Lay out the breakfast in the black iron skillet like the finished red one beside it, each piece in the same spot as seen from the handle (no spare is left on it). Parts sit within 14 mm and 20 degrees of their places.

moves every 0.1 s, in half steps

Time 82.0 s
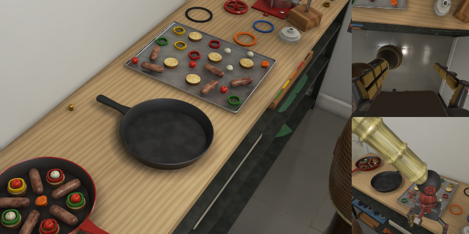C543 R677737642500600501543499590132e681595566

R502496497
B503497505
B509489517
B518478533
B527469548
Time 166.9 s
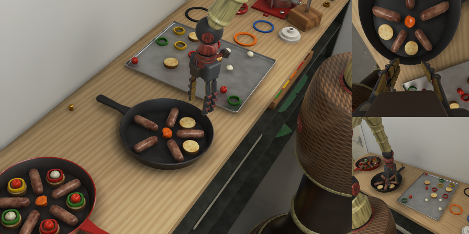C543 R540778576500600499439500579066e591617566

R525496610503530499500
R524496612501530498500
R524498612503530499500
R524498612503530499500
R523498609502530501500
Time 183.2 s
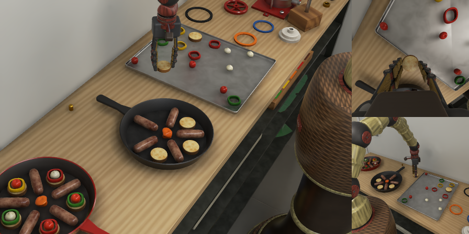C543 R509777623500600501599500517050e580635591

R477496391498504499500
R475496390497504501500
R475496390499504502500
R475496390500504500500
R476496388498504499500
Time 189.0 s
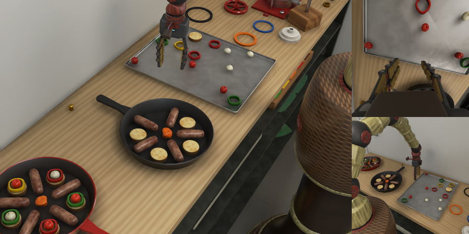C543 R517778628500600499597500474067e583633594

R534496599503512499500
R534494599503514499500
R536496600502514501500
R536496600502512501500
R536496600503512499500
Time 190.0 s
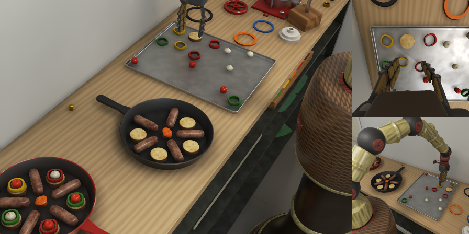C543 R536779683500600499588499452067e594644623

R529510580502512501500
R523514563502508501500
R517518545502506501500
R511516525503504499500
R508514510503504499500
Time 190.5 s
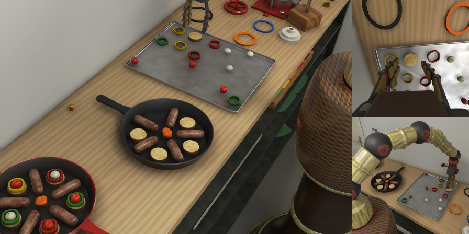C543 R540783696500600499585500447067e597653631

R503506502
hold
hold
R502496497
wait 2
R502496497
R501494494
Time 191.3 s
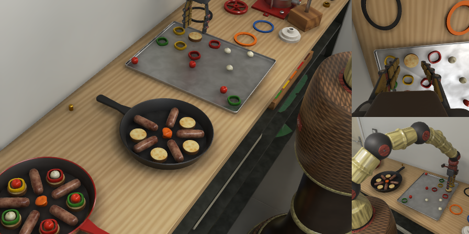C543 R540785697500600500584500446067e597653632

R502494492
hold
hold
hold
R504506498
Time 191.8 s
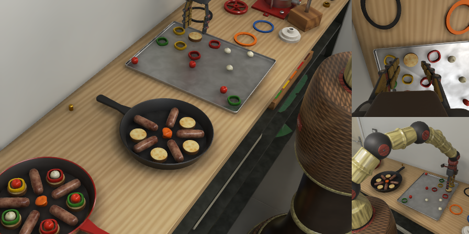C543 R540784696500600500584500446067e596653631

R507516497
R507528497
R504532498
R502526497
R502514497500500500480
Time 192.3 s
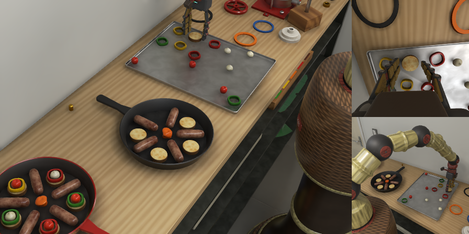C543 R541792696500600500584500446067e596658633

R502504497
hold
R504496498
hold
hold
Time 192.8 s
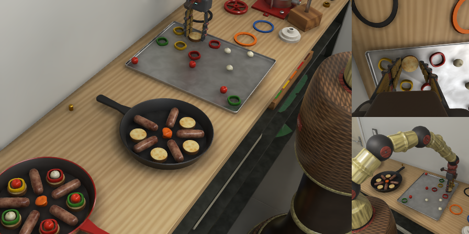C543 R541793696500600500584500446053e596659633

hold
hold
hold
hold
hold
R502488497
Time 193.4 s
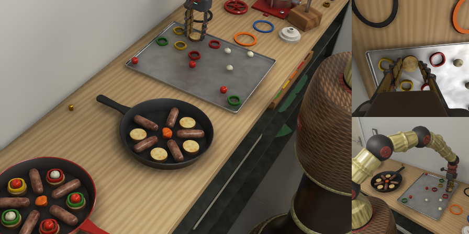C543 R541793696500600500584500446050e596659633

R502476497
R500454496
R500440488499502502500
R491438460500506500500
R484446430500510500500
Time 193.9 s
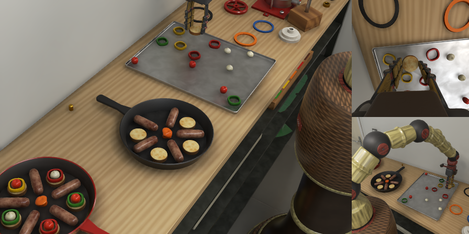C543 R540782693500600500583500444050e597649629

R475460409500514500500
R473474400498514499500
R474486396498514499500
R472492398498514499500
R474494399498514499500
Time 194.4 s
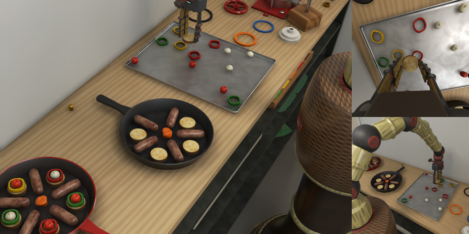C543 R532777667500600501575500434050e592637615

R475494397500514500500
R474494396499514502500
R474494396499514502500
R474496396498514499500
R472496398500514500500
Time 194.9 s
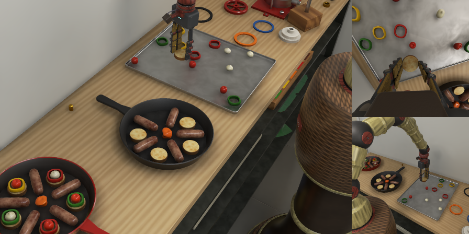C543 R524776639500600501566500425050e587632601

R472498398500514500500
R475498397497514501500
R474494396497514501500
R475494397499514502500
R472496398500514500500
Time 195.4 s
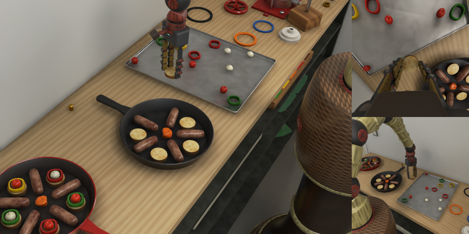C543 R517777614500600500556500417050e582629586

R472498398500514500500
R472500398500514500500
R474500399499514502500
R478504408497512501500
R481508419497512501500
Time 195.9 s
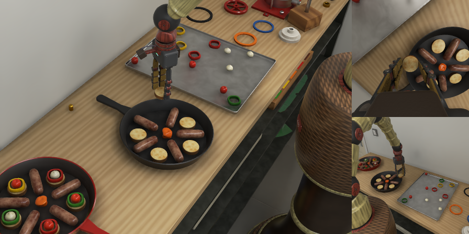C543 R508778585500600501544501410050e578630571

R484512437499510502500
R486514452499508502500
R494516471
R498514487500502500500
hold
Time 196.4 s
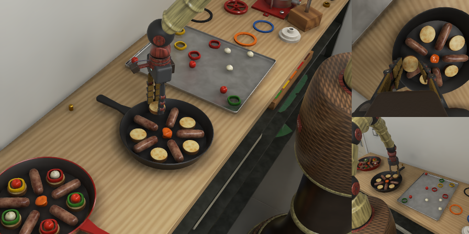C543 R505782573500600500538500408050e574634565

R502498501
hold
hold
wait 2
R502498504
R501498505
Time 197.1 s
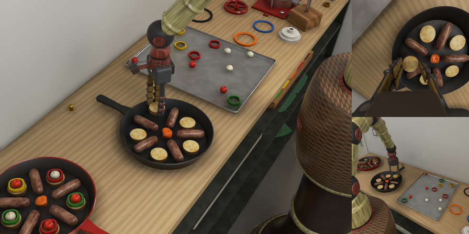C543 R505783573500600501538500408050e574634565

hold
hold
hold
R502500501
R501508503
R498520503
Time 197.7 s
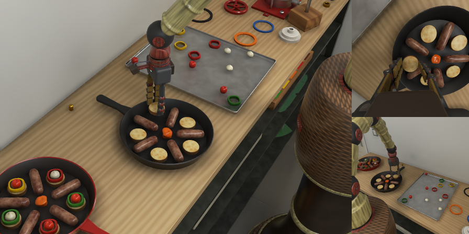C543 R504784574500600501538500408050e574635565

R499530502
R502532501
R502526501
R502518501
R504512500499500502510
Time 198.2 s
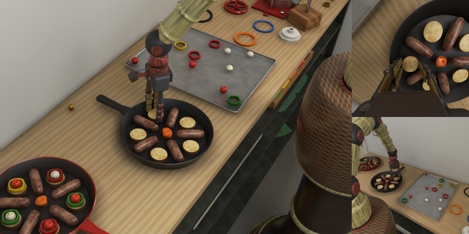C543 R504792574500600501538500408050e571641566

R503502502499500502508
R503498502
hold
hold
hold
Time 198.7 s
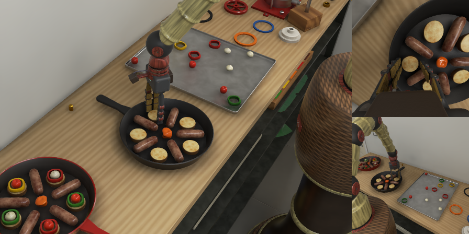C543 R504793574500600500538500408058e571642566

R502496501
R502488501
R502474501500500500504
R502454504
R508440514
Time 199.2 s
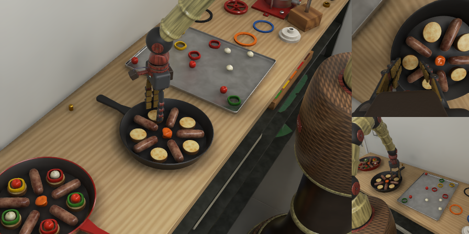C543 R504788574500600500538500408058e572638566

R520442545500502500500
R531454577
R536472596
R539484602
R539492602499502497500
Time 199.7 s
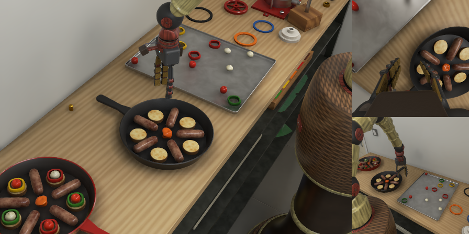C543 R511778594499600500537500407062e579630576

R540494601
R540496601
R542496602502502501500
R540494601
R540496601
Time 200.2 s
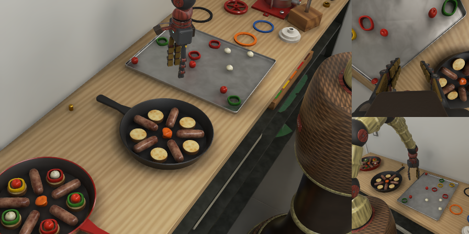C543 R522778622500600499536499407062e585629592

R540498601
R540498601501502498500
R541498599
R539500598
R537504590
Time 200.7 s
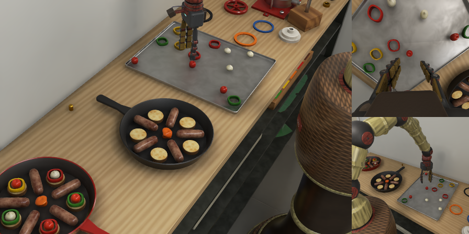C543 R532778646500600499535499406062e591632607

R534510580502502501500
R528516563
R518518548
R511516528
R507514511
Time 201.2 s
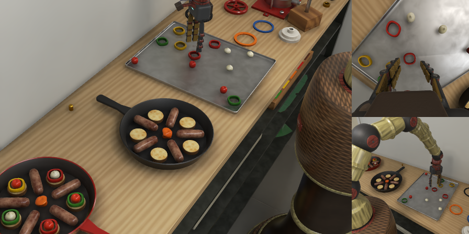C543 R539783666500600499534499406062e594638617

R504506500
hold
hold
hold
hold
hold
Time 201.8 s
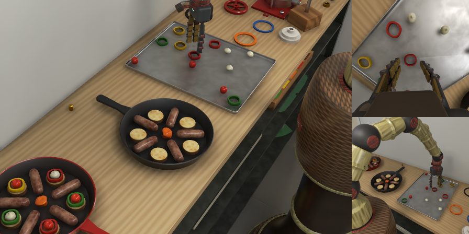C543 R539784666500600500534500406062e594639617

hold
R500496496
hold
R502496497
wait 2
R504498498500498500500
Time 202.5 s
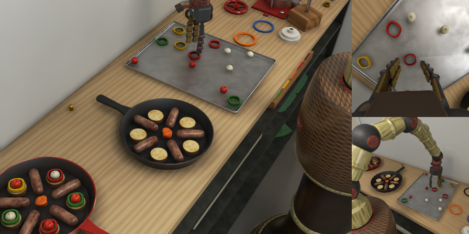C543 R539784666500600500534500406062e594639617

R502498497500494500500
R501502498500488500500
R501506498500484500500
R504512498500480500500
R501518498502480501500
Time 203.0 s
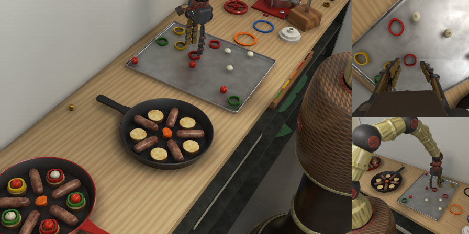C543 R539787665500600500545499411062e593641617

R501526498502488501500
R501530498
R504524498500498500500
R504512498500498500480
R501502498
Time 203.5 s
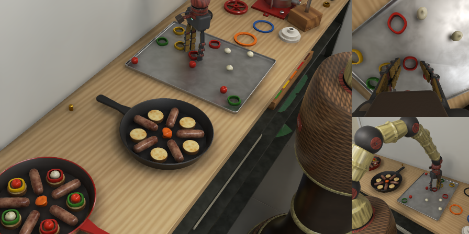C543 R539794666500600500550500414062e592646619

R502500497
hold
hold
hold
hold
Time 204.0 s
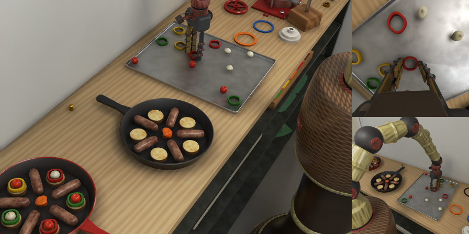C543 R539794665500600500551500414047e592646619

hold
hold
hold
R503486499
R502472497
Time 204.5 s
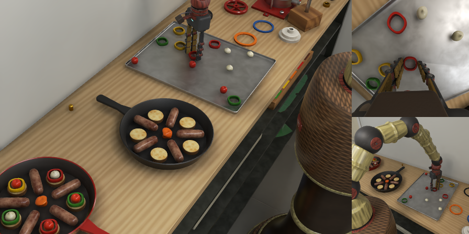C543 R539794666500600500551500414045e592646619

R501452494
R498440485500502500500
R485438459500504500500
R476448427500504500500
R467464406500506500500
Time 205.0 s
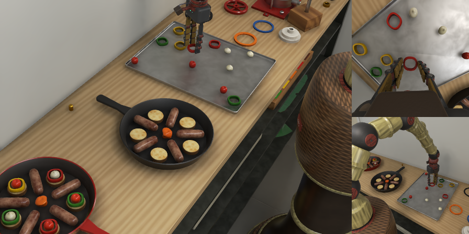C543 R536780657500600501549501413045e593635611

R465476398498506499500
R464486397498506499500
R463492399
R465496398499504502500
R466496396499506502500
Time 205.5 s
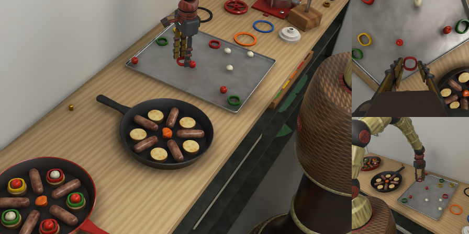C543 R526778633500600501545500411045e587630596

R466496396500506500500
R465496395500506500500
R465496395498506499500
R464498397497506501500
R463500399499506502500
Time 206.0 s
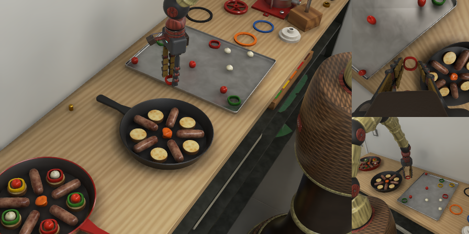C543 R515778602501600501539500408045e581629581

R466500401499506502500
R468502404
R472508414499504502500
R477514433
R483516450498504499500
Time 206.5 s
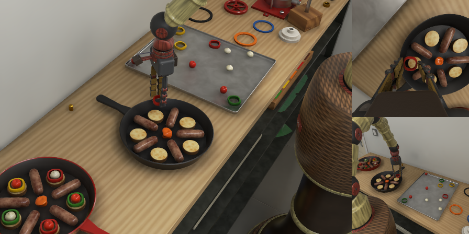C543 R507780580500600501535501406045e576632568

R491516472
R498514487
R501506498
R502498501
hold
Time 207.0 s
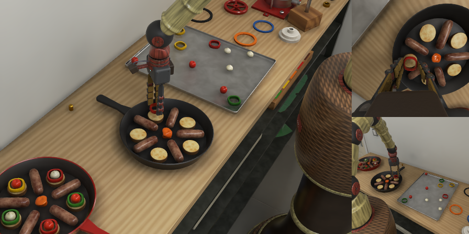C543 R504784574501600500534500406045e574635565

hold
hold
hold
R503498502
R504498505
hold
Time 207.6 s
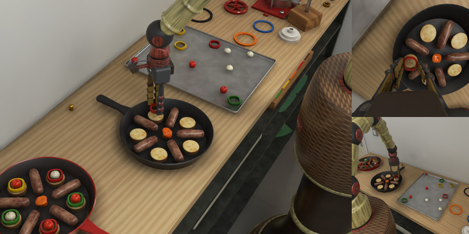C543 R504784574501600500534500406045e574635566

hold
hold
R500502500
R499508502
R502518501
R502522501501500503500
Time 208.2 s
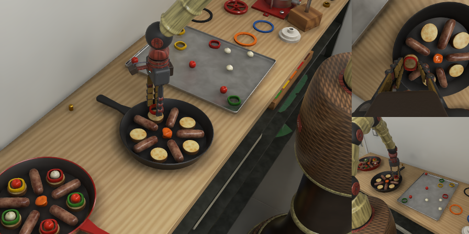C543 R504786575501600500534500406045e572637566

R502520501
R502510501499500502510
R503504502500500500509
hold
hold
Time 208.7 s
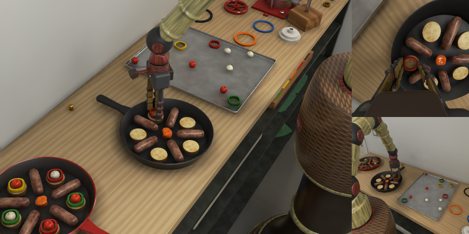C543 R504790575500600500534500406045e572640566

R503496499
hold
R502494501
R502486501
R503476502500500500508
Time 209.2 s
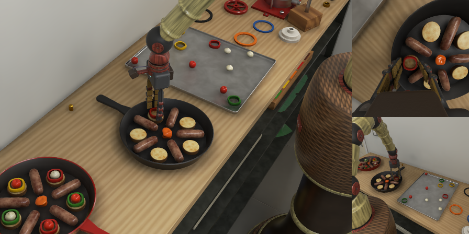C543 R504789575500600500534500406054e572639566

R507460511500498500500
R514450527500494500500
R527454556500490500500
R541466580498486499500
R550480595498486499500
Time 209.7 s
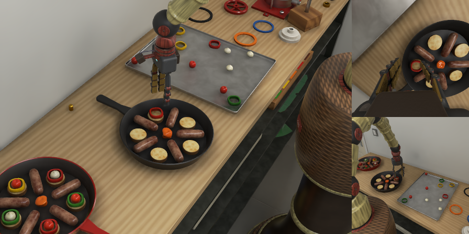C543 R509779585500600500540500409062e578630572

R550488600500484500500
R550492600500484500500
R548494599500484500500
R549496597500484500500
R549496597503484499500
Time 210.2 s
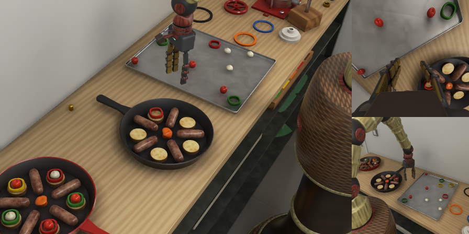C543 R523778612499600499554500416062e585627587

R549496597503484499500
R550498595501484498500
R550498595500484500500
R550496595502484501500
R549496597503484499500
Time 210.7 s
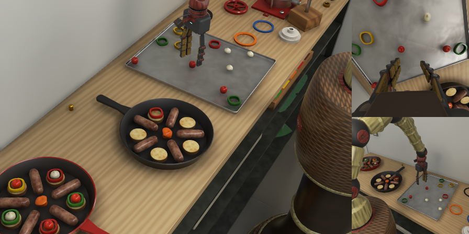C543 R536778639499600499566500425062e593628602

R548496596503484499500
R549496594500484500500
R550496595500484500500
R549500597503484499500
R549502594503484499500
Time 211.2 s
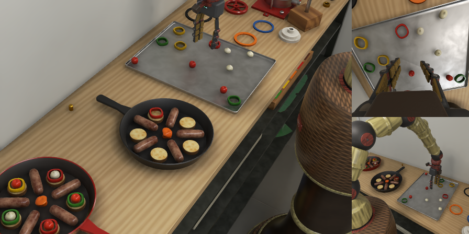C543 R549778665500600499576500435062e601631616

R544506587503486499500
R540508577502488501500
R534514560500490500500
R526518546503490499500
R514518527503494499500
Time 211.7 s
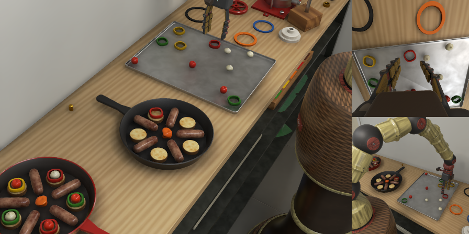C543 R559782685500600499583500445062e606638627

R508514510502496501500
R503504502
hold
hold
hold
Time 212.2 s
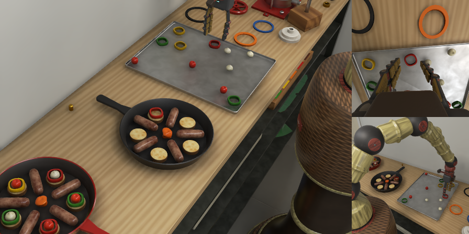C543 R560784687499600500584500446062e606640629

hold
hold
R500496496
R501496494
hold
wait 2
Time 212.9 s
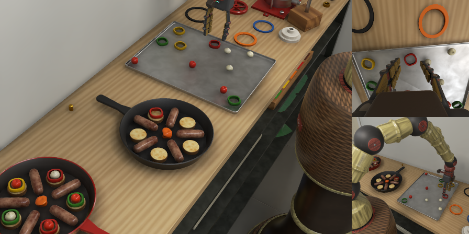C543 R560784686499600500584500446062e606640628

R502502497500502500500
R502508497
R504520498500502500500
R504528498500502500500
R504530498
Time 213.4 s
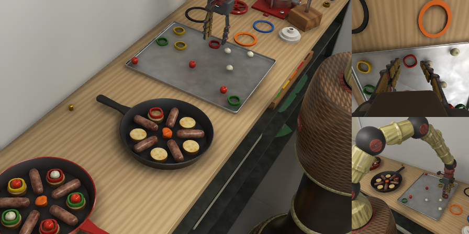C543 R560790686500600499583500444062e605643630

R502524497
R502516497
R501506498502500501480
R503502499
R504500498
